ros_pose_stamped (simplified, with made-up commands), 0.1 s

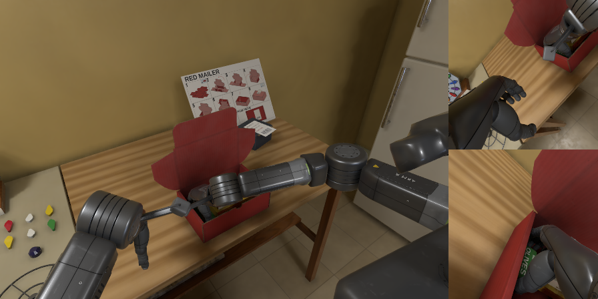R 541 186 860, 7 1 -100, 98 17 7, 77, tips 15 -1 124, 21 91 125, 3 91 126, -13 92 122, -28 89 109. L 389 363 991, -7 0 -100, -99 10 7, 56, tips 15 -11 125, 21 -82 125, 4 -82 126, -13 -83 122, -27 -85 110. Base. Camera -10 342 1496, 75 -32 -57, -41 -91 -2
right_pose: {position: {x: 0.5410, y: 0.1864, z: 0.8600}, orientation: {x: 0.644, y: 0.764, z: 0.026, w: 0.021}}
right_gripper: {position: 0.0775}
right_thumb: {thumb_x: 0.0148, thumb_y: -0.0012, thumb_z: 0.1243}
right_index: {index_x: 0.0211, index_y: 0.0909, index_z: 0.1255}
right_middle: {middle_x: 0.0034, middle_y: 0.0915, middle_z: 0.1256}
right_ring: {ring_x: -0.0129, ring_y: 0.0920, ring_z: 0.1220}
right_little: {little_x: -0.0277, little_y: 0.0885, little_z: 0.1090}
left_pose: {position: {x: 0.3895, y: 0.3628, z: 0.9907}, orientation: {x: 0.671, y: -0.741, z: -0.023, w: 0.024}}
left_gripper: {position: 0.0558}
left_thumb: {thumb_x: 0.0147, thumb_y: -0.0114, thumb_z: 0.1246}
left_index: {index_x: 0.0211, index_y: -0.0821, index_z: 0.1255}
left_middle: {middle_x: 0.0043, middle_y: -0.0823, middle_z: 0.1256}
left_ring: {ring_x: -0.0126, ring_y: -0.0827, ring_z: 0.1216}
left_little: {little_x: -0.0275, little_y: -0.0850, little_z: 0.1096}
base: {forward: 0.0000, left: 0.0000, turn_left: 0.000}

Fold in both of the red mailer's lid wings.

right_pose: {position: {x: 0.5413, y: 0.1863, z: 0.8602}, orientation: {x: 0.644, y: 0.764, z: 0.027, w: 0.021}}
right_gripper: {position: 0.0870}
right_thumb: {thumb_x: 0.0148, thumb_y: -0.0042, thumb_z: 0.1242}
right_index: {index_x: 0.0211, index_y: 0.0971, index_z: 0.1253}
right_middle: {middle_x: 0.0034, middle_y: 0.0977, middle_z: 0.1255}
right_ring: {ring_x: -0.0129, ring_y: 0.0980, ring_z: 0.1219}
right_little: {little_x: -0.0277, little_y: 0.0969, little_z: 0.1058}
left_gripper: {position: 0.0559}
left_thumb: {thumb_x: 0.0147, thumb_y: -0.0111, thumb_z: 0.1246}
left_index: {index_x: 0.0211, index_y: -0.0826, index_z: 0.1254}
left_middle: {middle_x: 0.0043, middle_y: -0.0827, middle_z: 0.1255}
left_ring: {ring_x: -0.0126, ring_y: -0.0830, ring_z: 0.1216}
base: {forward: 0.0000, left: 0.0001, turn_left: 0.000}
